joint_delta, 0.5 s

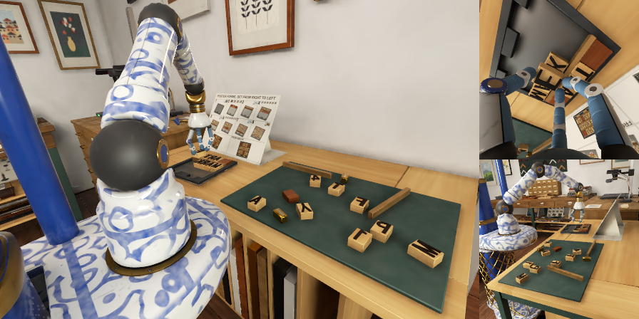R joints -45 44 1 78 -1 58 37, 442 399 85, -1 0 -100, 99 17 -1, 35, tips 0 -49 147, 12 8 148, -12 8 148. Torso joints 498. Base. Camera -40 -371 372, 62 70 -36, 73 -68 -7

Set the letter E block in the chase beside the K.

R466568500406501521540485t500507499i500496499m500496499 B500500500
